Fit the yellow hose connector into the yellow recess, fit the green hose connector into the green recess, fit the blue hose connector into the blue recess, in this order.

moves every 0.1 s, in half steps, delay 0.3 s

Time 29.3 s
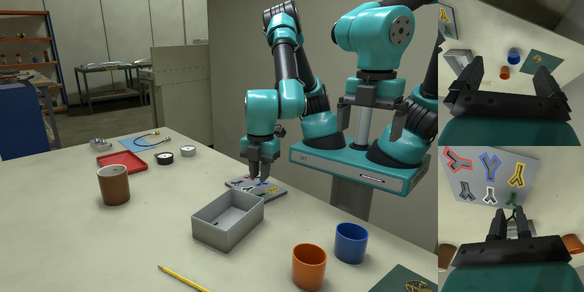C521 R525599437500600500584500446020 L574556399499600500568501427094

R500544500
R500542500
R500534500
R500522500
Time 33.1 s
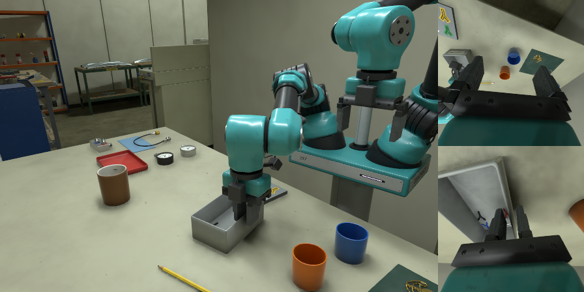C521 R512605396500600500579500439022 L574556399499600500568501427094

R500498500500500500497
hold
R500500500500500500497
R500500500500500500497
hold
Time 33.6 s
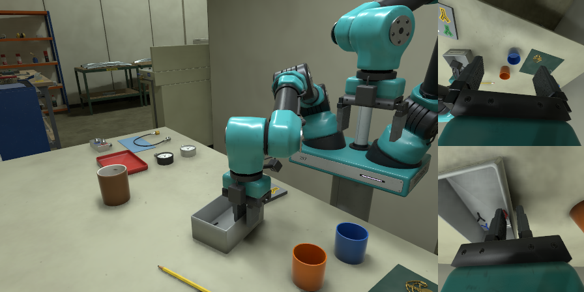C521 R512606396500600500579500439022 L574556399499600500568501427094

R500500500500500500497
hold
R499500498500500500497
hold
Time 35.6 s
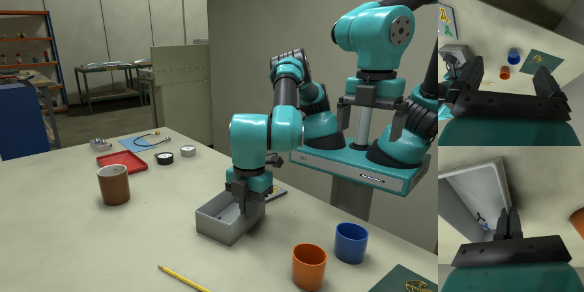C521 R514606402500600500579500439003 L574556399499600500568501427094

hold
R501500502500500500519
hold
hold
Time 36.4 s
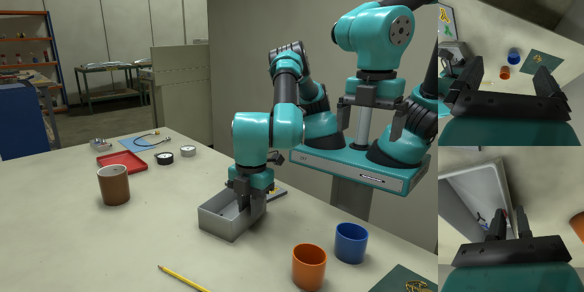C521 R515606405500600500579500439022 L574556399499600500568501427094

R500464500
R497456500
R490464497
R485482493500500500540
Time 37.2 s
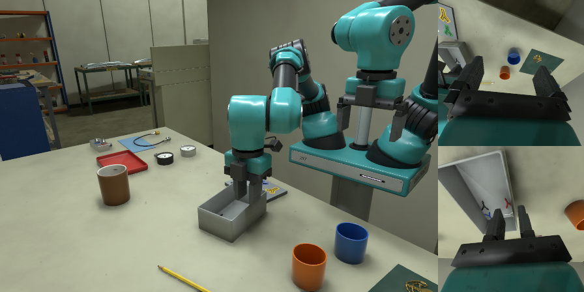C521 R513596404500600500579500439032 L574556399499600500568501427094

R467500489498500501532
R470502490
R477500492
R484502495
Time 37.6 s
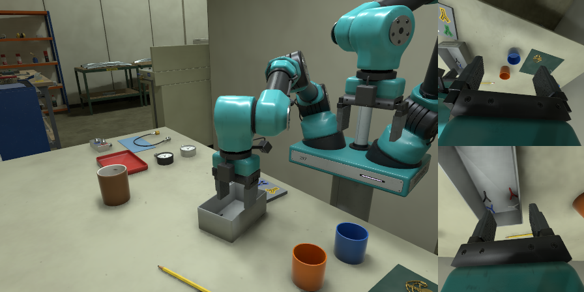C521 R506596401500600500579500439068 L574556399499600500568501427094

R489506495
R492518496
R496532498
R499546498
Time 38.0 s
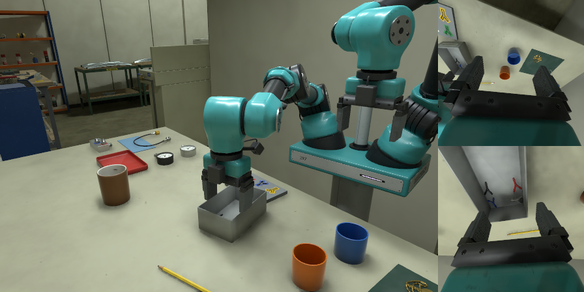C521 R501596400500600499579500439086 L574556399499600500568501427094

R500548500
R500542500
R498528501
R498518501
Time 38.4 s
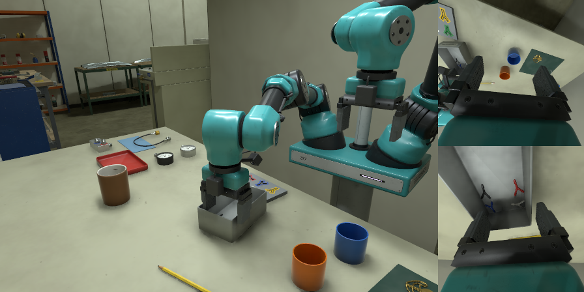C521 R501604399500600499579500439086 L574556399499600500568501427094

R500508500
hold
hold
hold
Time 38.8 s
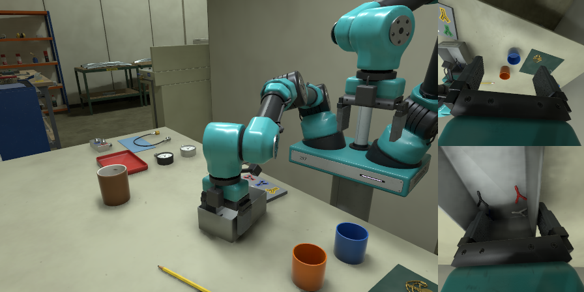C521 R501610400500600499579500439086 L574556399499600500568501427094

R496504498
R493508498501498502500
R496516498
R499518498
R499516498
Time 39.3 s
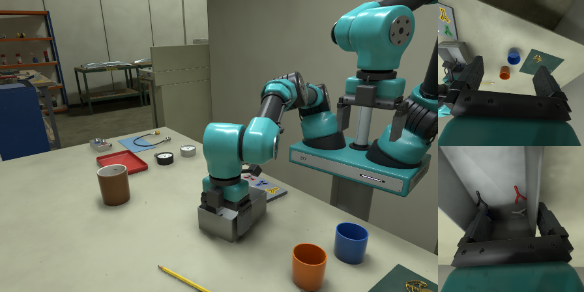C521 R500610399499600499579500439086 L574556399499600500568501427094

R500510500
R500506500
hold
R503508498499500498500
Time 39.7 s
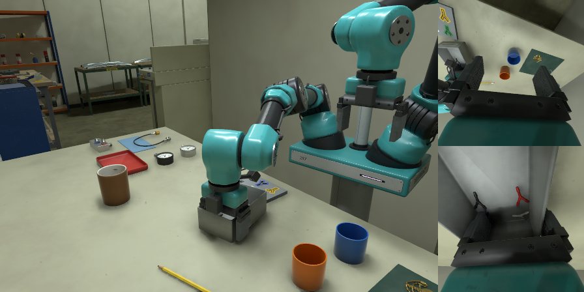C521 R500613399499600500579501439086 L574556399499600500568501427094

R505506496499500498493
R506506495
R508508494499500498486
R506508495
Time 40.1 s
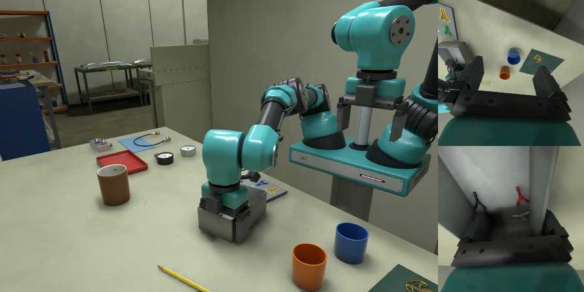C521 R500614399498600500579501439086 L574556399499600500568501427094

R505508496499500498492
R506508495
R506508495498500497493
hold
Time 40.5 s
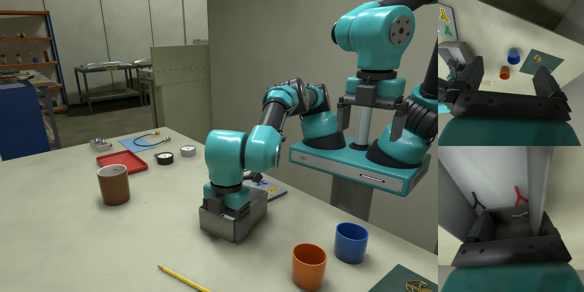C521 R500614398498600500579502439072 L574556399499600500568501427094

hold
hold
R503506500
R503496500
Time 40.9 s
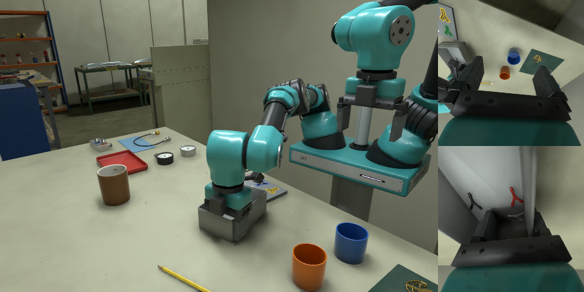C521 R501613397498600499579501439058 L574556399499600500568501427094

R502480499499500498503
R500450500
R500430500497500502500
R500430503
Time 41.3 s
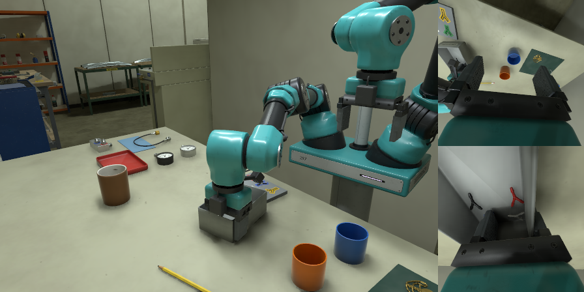C521 R502613398499600499579501439057 L574556399499600500568501427094

R496444505497500500500
R487468512
R478488521502498499466
R475498523504498499500
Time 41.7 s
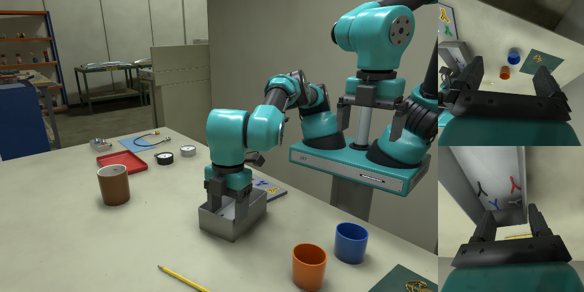C521 R502601398498600498579500439061 L574556399499600500568501427094

R477498522503500498500
R482506516
R490518510502500499500
R497536502
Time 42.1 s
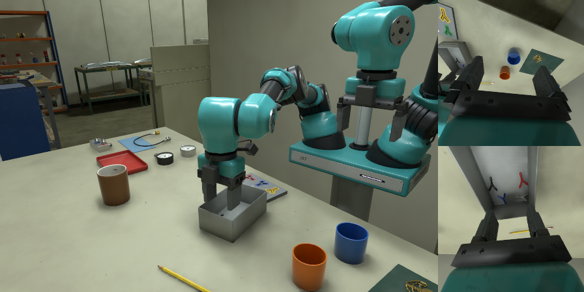C521 R498596401499600498580500440050 L574556399499600500568501427094

R498550501503500500500
R500554500
R500548500500500500500
R500536500
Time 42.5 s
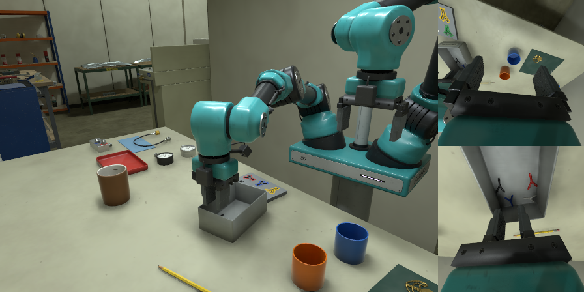C521 R495600404500600499580500440027 L574556399499600500568501427094

R500520500
R500510500
hold
hold
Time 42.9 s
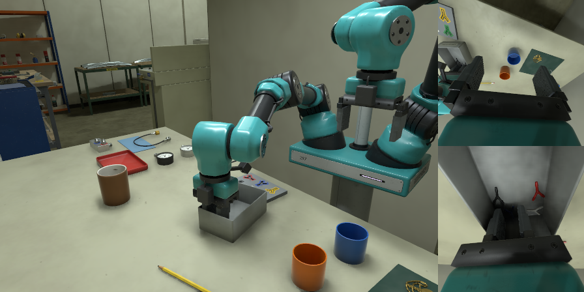C521 R495611404500600500580500440027 L574556399499600500568501427094

hold
R497500500500498500500
R496504498500496500500
R496508498500496500500
R499508498
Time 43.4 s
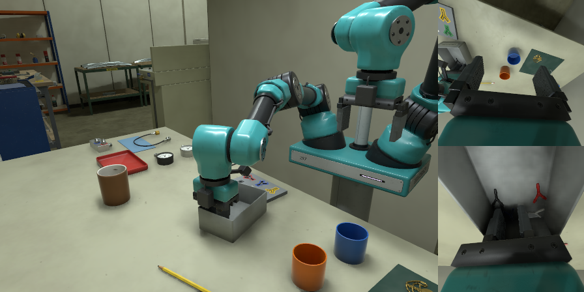C521 R495612404500600500580500440027 L574556399499600500568501427094

R500508500
R500508500
R500506500
R502504499
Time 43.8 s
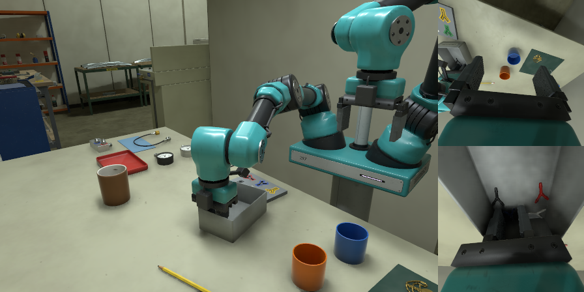C521 R494613403500600500581500442027 L574556399499600500568501427094

hold
R500500500500500500497
hold
R500500500500500500497
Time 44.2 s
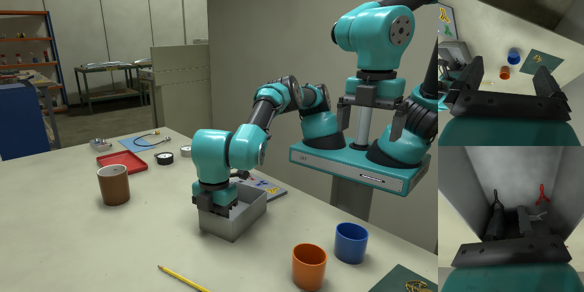C521 R494614403500600500581500442027 L574556399499600500568501427094

hold
R500500500500500500497
hold
hold
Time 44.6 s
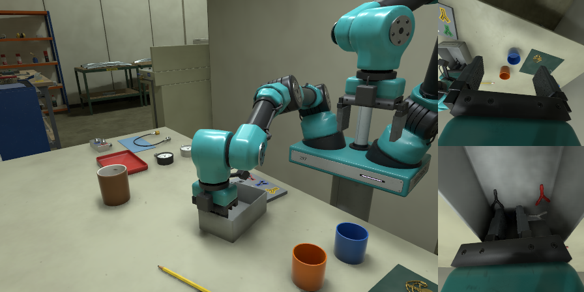C521 R494614403500600500581500442022 L574556399499600500568501427094

hold
R500490500
R500474500
R500450500
R500434500
R502434503
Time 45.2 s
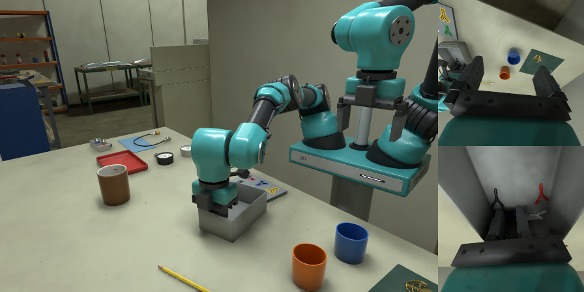C521 R494613403500600500581500442021 L574556399499600500568501427094

R506448508500502500500
R513466518500506500500
R520486527500510500500
R524496537500512500500
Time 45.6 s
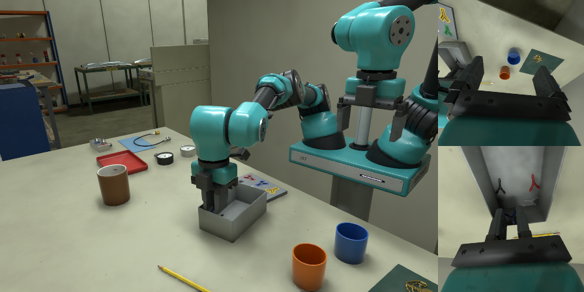C521 R495600404500600500581500441021 L574556399499600500568501427094

R531500546500514500500
R540502558499518498500
R544502564500520497500
R553504575502522499500
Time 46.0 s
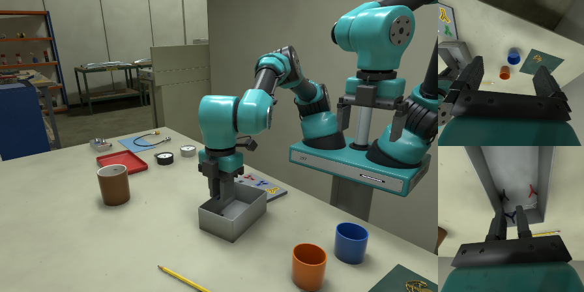C521 R499597410499600500576501435021 L574556399499600501568501427094

R561504587500526500500
R566504598500530500500
R569506601502530499500
R568506596502530499500
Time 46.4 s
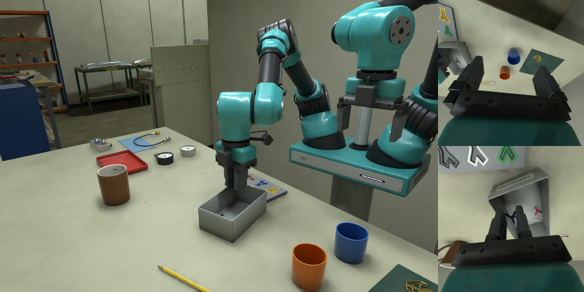C521 R510598426499600500565500424021 L574556399499600501568501427094

R557506582502526499500
R542504561502518499500
R526502538502510499500
R514502519502506499500
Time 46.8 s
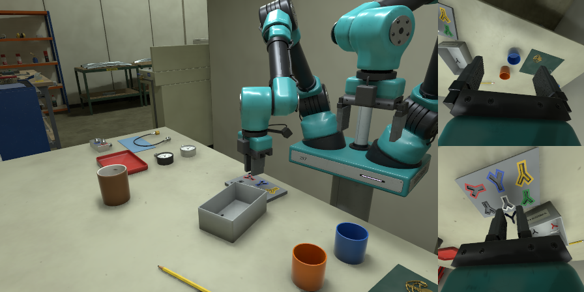C521 R524599447499600500546500411021 L574556399499600501568501427094

hold
hold
R504512499500490500500
R508526501500482500500
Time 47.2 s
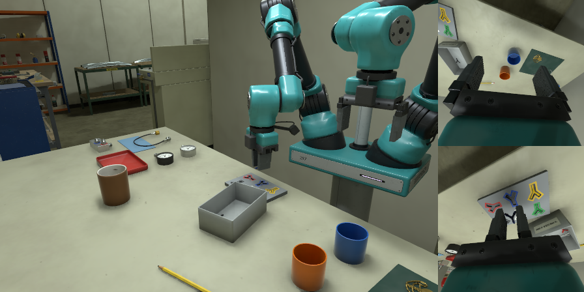C521 R529599455500600501539501408021 L574556399499600501568501427094

R506540501500484500500
R503546500500490500500
R503544500499494498500
R500532500
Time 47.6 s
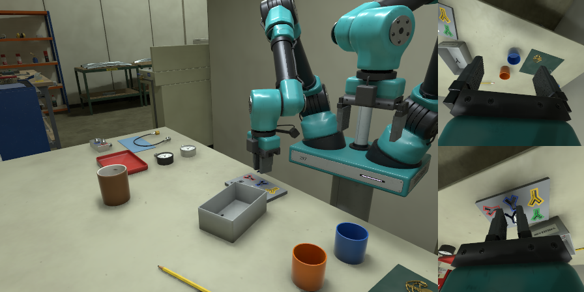C521 R530603455500600501546501411021 L574556399499600500568501427094

R500520500
R500514500
hold
R500502500501500502509
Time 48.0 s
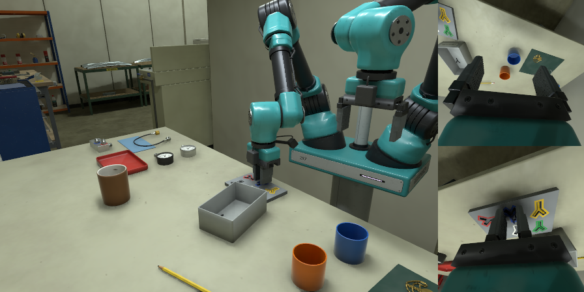C521 R530611455500600500550500413021 L574556399499600500568501427094

hold
R500500500500500500500
hold
hold
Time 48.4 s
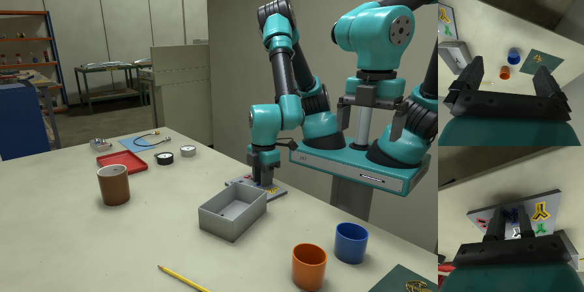C521 R530613455500600501550501413030 L574556399499600500568501427094

hold
R500488500
R500470500
R500446503
R495426506
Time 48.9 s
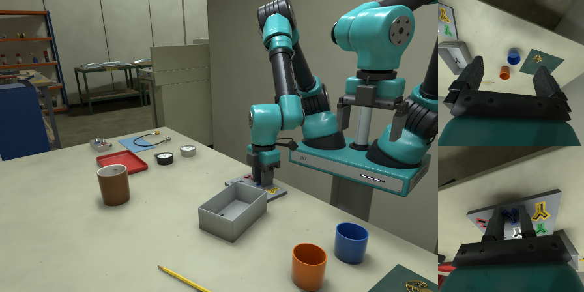C521 R530613455500600500550500413030 L574556399499600500568501427094

R479408523
R462404540500500500540
R441404565500500500540
R427414580500500500540
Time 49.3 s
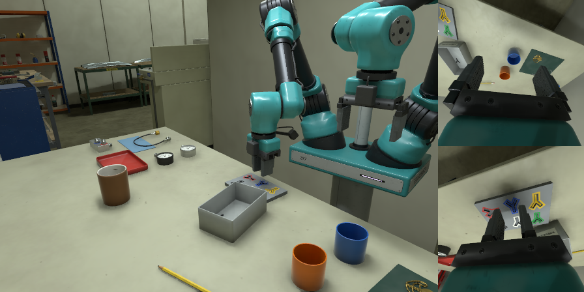C521 R530602455500600500550500413030 L574556399499600500568501427094

R425430584500500500540
R434454573502500499540
R452478553502500499532
R472494530
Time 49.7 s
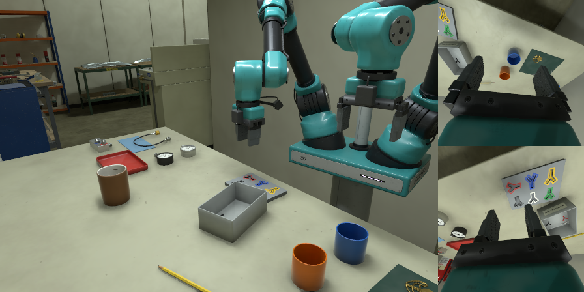C521 R518581468500600500550500413053 L574556400499600500568501427094

R488500514
hold
hold
hold
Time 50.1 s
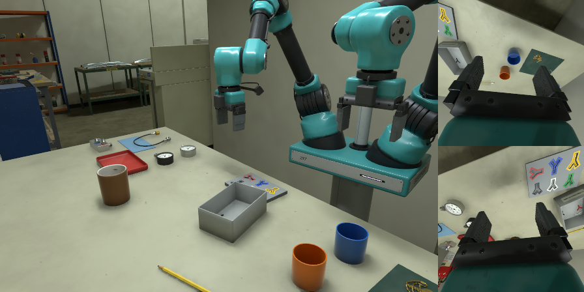C521 R507575480501600500550500413089 L574556399499600500568501427094

hold
hold
hold
hold
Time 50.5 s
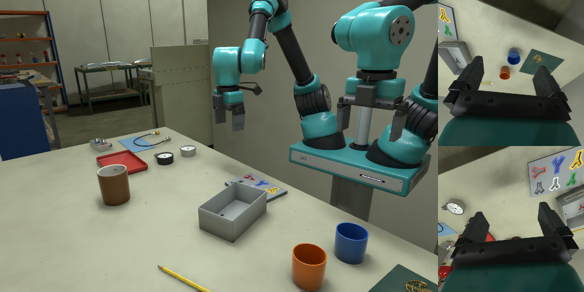C521 R507575481500600500550500413094 L574556399499600500568501427094

hold
hold
hold
hold
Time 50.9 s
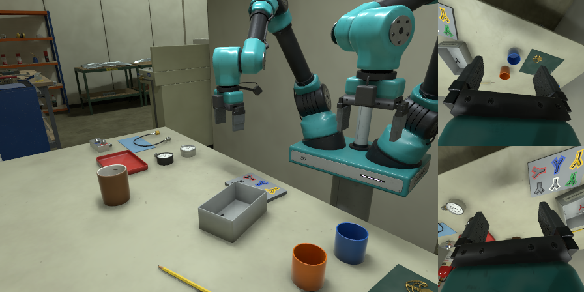C521 R507575480500600500550500413094 L574556399499600500568501427094

done
